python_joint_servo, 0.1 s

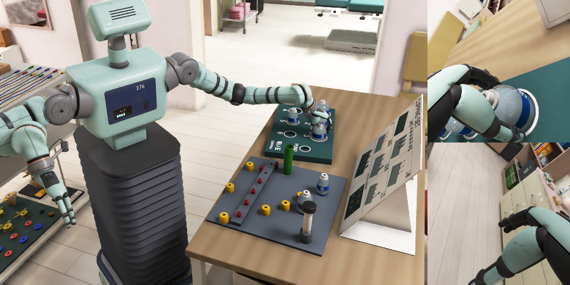R joints 14 86 10 127 100 -92 68, 428 -365 232, 0 0 -100, 100 0 0, 81, tips 13 -10 103, 18 89 104, 3 90 105. L joints 4 52 27 89 52 -101 81, 377 673 53, -1 0 -100, -35 -94 0, 61, tips 12 0 105, 20 -74 105, 5 -74 105. Torso joints 239. Base. Camera 1306 -507 925, -69 48 -53, 59 81 -3
right.servo_j([0.240, 1.504, 0.183, 2.209, 1.746, -1.605, 1.191])
right.gripper.move(0.081)
right.move_thumb(0.013, -0.010, 0.103)
right.move_index(0.018, 0.089, 0.104)
right.move_middle(0.003, 0.090, 0.105)
left.servo_j([0.069, 0.912, 0.470, 1.551, 0.907, -1.757, 1.413])
left.gripper.move(0.061)
left.move_thumb(0.012, 0.000, 0.105)
left.move_index(0.020, -0.074, 0.105)
left.move_middle(0.005, -0.074, 0.105)
torso.move(0.239)
base.move(0.000, 0.000, 0.000)

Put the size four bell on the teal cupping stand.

right.servo_j([0.241, 1.504, 0.182, 2.209, 1.746, -1.605, 1.191])
left.gripper.move(0.068)
left.move_thumb(0.012, 0.001, 0.105)
left.move_index(0.020, -0.079, 0.105)
left.move_middle(0.005, -0.079, 0.105)
